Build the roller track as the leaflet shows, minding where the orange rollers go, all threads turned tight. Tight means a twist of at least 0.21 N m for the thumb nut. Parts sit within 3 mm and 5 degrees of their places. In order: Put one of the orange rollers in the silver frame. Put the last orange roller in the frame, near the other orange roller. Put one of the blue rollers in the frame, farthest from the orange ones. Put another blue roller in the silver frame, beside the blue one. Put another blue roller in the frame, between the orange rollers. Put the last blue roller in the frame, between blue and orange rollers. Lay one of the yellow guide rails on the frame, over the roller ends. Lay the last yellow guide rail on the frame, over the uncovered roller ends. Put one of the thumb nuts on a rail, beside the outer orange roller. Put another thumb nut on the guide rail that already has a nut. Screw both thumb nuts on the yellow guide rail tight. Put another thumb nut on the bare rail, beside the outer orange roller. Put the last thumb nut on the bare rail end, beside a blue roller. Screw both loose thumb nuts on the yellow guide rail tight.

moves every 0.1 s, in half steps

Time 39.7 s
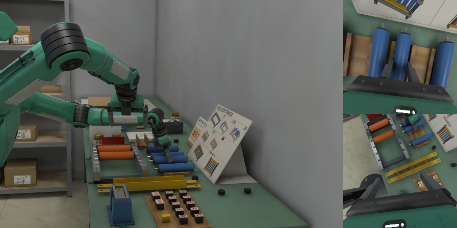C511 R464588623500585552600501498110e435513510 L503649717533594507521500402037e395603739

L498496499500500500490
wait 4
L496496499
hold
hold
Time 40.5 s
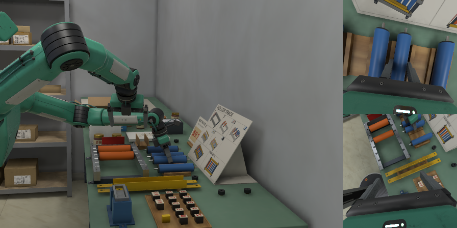C511 R464588623500585552600501498110e435513510 L503649717533594507521500402037e395603739

L498496499
hold
L498494499
L498484499
L498466499
L497438497
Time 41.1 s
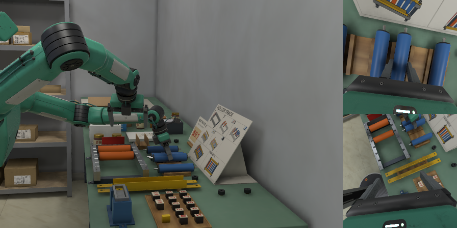C511 R464588623500585552600501498110e435513510 L503645717533594507521500402037e395601739

L495414496
L486400485
L472402474
L451426453
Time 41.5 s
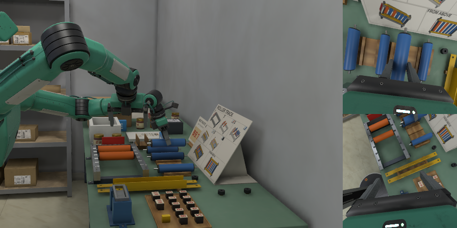C511 R464588623500585552600501498110e435513510 L500626714533594507522500402037e396595742

L433454434
L420482421
L419492420
L417500418
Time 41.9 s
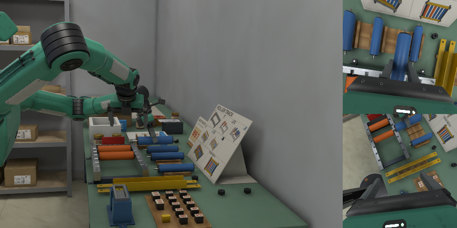C511 R464588623500585552600501498110e435513510 L484622698534594507522500402037e392595745

L419500420
L418500417
L418500417
L417502416
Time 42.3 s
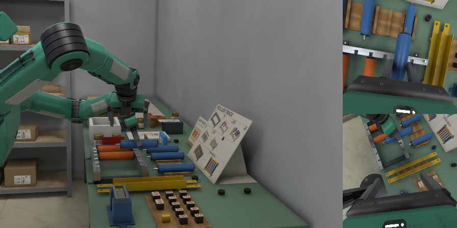C511 R464588623500585552600501498110e435513510 L467622682534594507522500402037e390598745

L419502420e512504489
L428510428e515496489
L441524439e512502489
L458544456e503522487
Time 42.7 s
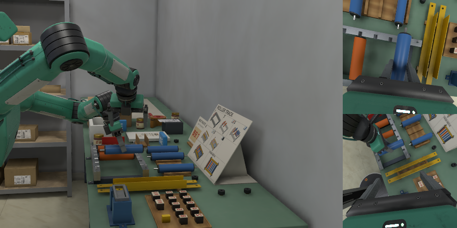C511 R464588623500585552600501498110e435513510 L454625668534594507521500402037e392599743

R498498499 L474558475e492532491
L488552490500500500500
L493538496
L496518499
